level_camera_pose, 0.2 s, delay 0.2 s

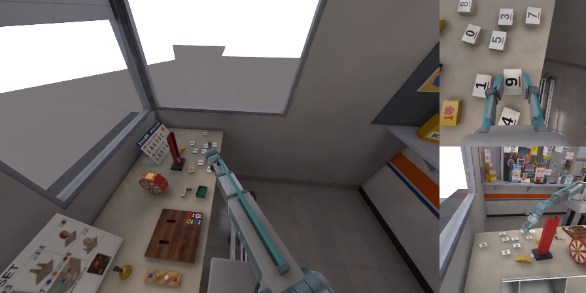R -72 795 732, -11 78 62, 99 1 17, 35. Camera 1597, 0 68 73, 100 0 0
R482699433489578562599501517035

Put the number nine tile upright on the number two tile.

R477680432487557581597526498022
